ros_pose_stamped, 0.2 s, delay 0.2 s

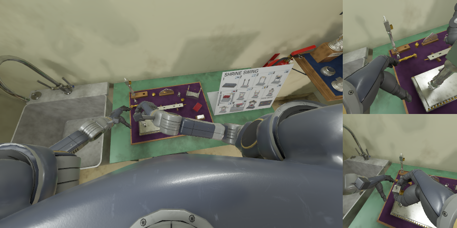R 322 120 227, 0 64 -77, 100 1 0, 17, tips 15 29 124, 23 61 126, 6 62 125, -10 42 56, -22 42 51. L 374 206 96, 0 -42 -91, -100 -1 0, 96, tips 15 12 123, 21 -106 124, 4 -106 125, -13 -107 122, -28 -104 102. Base. Head -9 67. Camera 89 -7 751, 38 -6 -92, -15 -99 0
right_pose: {position: {x: 0.3215, y: 0.1202, z: 0.2274}, orientation: {x: -0.661, y: -0.669, z: -0.239, w: 0.239}}
right_gripper: {position: 0.0171}
right_thumb: {thumb_x: 0.0153, thumb_y: 0.0294, thumb_z: 0.1243}
right_index: {index_x: 0.0235, index_y: 0.0610, index_z: 0.1256}
right_middle: {middle_x: 0.0063, middle_y: 0.0620, middle_z: 0.1246}
right_ring: {ring_x: -0.0098, ring_y: 0.0422, ring_z: 0.0560}
right_little: {little_x: -0.0218, little_y: 0.0418, little_z: 0.0507}
left_pose: {position: {x: 0.3736, y: 0.2063, z: 0.0962}, orientation: {x: 0.693, y: -0.688, z: 0.153, w: 0.153}}
left_gripper: {position: 0.0960}
left_thumb: {thumb_x: 0.0151, thumb_y: 0.0121, thumb_z: 0.1230}
left_index: {index_x: 0.0211, index_y: -0.1057, index_z: 0.1242}
left_middle: {middle_x: 0.0040, middle_y: -0.1063, middle_z: 0.1253}
left_ring: {ring_x: -0.0125, ring_y: -0.1069, ring_z: 0.1216}
left_little: {little_x: -0.0281, little_y: -0.1044, little_z: 0.1022}
base: {forward: 0.0000, left: 0.0000, turn_left: 0.000}
head: {pan: -0.154, tilt: 1.174}

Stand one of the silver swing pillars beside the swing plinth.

right_pose: {position: {x: 0.3221, y: 0.1190, z: 0.2236}, orientation: {x: -0.669, y: -0.658, z: -0.242, w: 0.246}}
right_gripper: {position: 0.0023}
right_thumb: {thumb_x: 0.0177, thumb_y: 0.0465, thumb_z: 0.1193}
right_index: {index_x: 0.0228, index_y: 0.0520, index_z: 0.1226}
right_middle: {middle_x: 0.0060, middle_y: 0.0552, middle_z: 0.1219}
right_ring: {ring_x: -0.0101, ring_y: 0.0416, ring_z: 0.0562}
right_little: {little_x: -0.0212, little_y: 0.0410, little_z: 0.0511}
left_pose: {position: {x: 0.3738, y: 0.2063, z: 0.0961}, orientation: {x: 0.693, y: -0.688, z: 0.153, w: 0.153}}
left_thumb: {thumb_x: 0.0150, thumb_y: 0.0121, thumb_z: 0.1230}
head: {pan: -0.154, tilt: 1.173}
